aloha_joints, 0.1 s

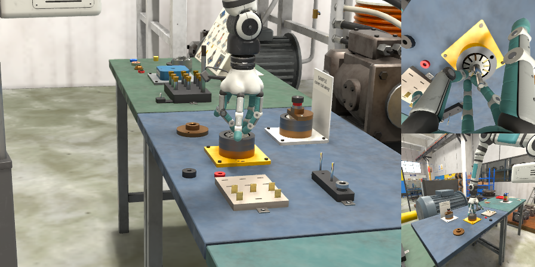R joints 7 57 107 1 16 5, 525 -53 86, 0 0 -100, 97 -22 0, 9, tips 0 -12 146, 106 -35 135, 8 10 147, -8 10 147, -107 -35 134. Torso joints 913. Base. Camera -222 -1446 542, 40 87 -29, 91 -41 2
[0.118, 1.003, 1.864, 0.014, 0.271, 0.095, 0.06, 0.000, -0.012, 0.146, 0.106, -0.035, 0.135, 0.008, 0.010, 0.147, -0.008, 0.010, 0.147, -0.107, -0.035, 0.134, 0.913, 0.000, 0.000, 0.000]

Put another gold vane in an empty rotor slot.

[0.144, 0.918, 1.922, 0.010, 0.299, 0.139, 0.11, 0.000, -0.016, 0.146, 0.111, -0.036, 0.130, 0.010, 0.013, 0.147, -0.011, 0.014, 0.147, -0.111, -0.036, 0.131, 0.913, 0.000, 0.000, 0.000]
